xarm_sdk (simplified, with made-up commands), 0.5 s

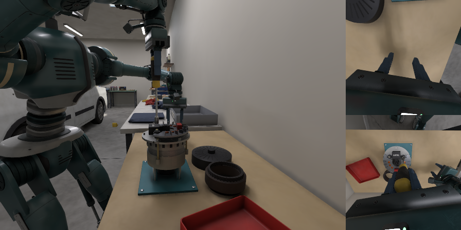R 399 35 360, 0 1 -100, -55 83 1, 29. L 409 267 133, -1 0 -100, -100 -8 0, 52. Base. Camera 595 -518 327, -24 95 -19, 97 24 0
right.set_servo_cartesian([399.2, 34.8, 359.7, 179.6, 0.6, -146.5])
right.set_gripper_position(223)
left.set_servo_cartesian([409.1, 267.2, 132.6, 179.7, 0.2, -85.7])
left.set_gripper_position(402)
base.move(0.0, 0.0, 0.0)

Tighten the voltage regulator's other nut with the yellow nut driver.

right.set_servo_cartesian([399.5, 35.2, 352.7, 179.7, 0.5, -129.2])
right.set_gripper_position(0)
left.set_servo_cartesian([408.8, 267.1, 132.4, 179.7, 0.2, -85.7])
